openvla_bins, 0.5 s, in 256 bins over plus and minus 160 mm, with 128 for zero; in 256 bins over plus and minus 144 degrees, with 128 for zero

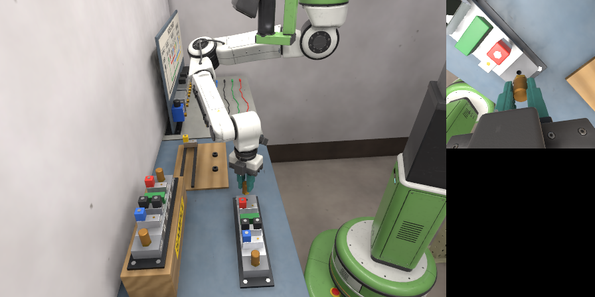R 75 121 904, 5 83 56, -84 -27 47, 22. Base. Camera 1576, -5 -82 -56

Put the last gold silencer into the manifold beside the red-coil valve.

130 136 130 128 127 127 0 128 128 128
